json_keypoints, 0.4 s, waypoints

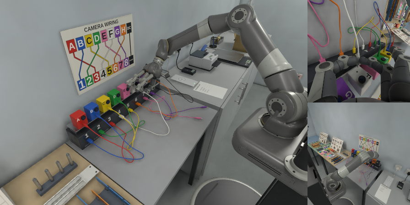R 672 203 998, -8 69 -72, -15 70 69, 2, tips 0 -15 158, 30 95 176, 0 10 161, -30 95 176. Base. Camera 1 725 1558, 59 -54 -60, -67 -75 1
{"arm": {"points": [682.0, 120.3, 1084.0, 674.0, 195.4, 990.1, 670.8, 211.0, 1005.5], "thumb": [0.0, -15.3, 158.3], "index": [30.3, 95.1, 175.5], "middle": [0.0, 10.2, 160.6], "ring": [-30.3, 95.0, 176.0]}, "base": [0.0, 0.0, 0.000]}

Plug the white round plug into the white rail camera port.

{"arm": {"points": [709.3, 124.1, 1083.6, 692.9, 198.6, 990.4, 689.8, 212.6, 1004.3], "thumb": [0.0, 1.7, 146.3], "index": [30.3, 95.2, 175.5], "middle": [0.0, -16.9, 140.6], "ring": [-30.3, 95.1, 176.0]}}
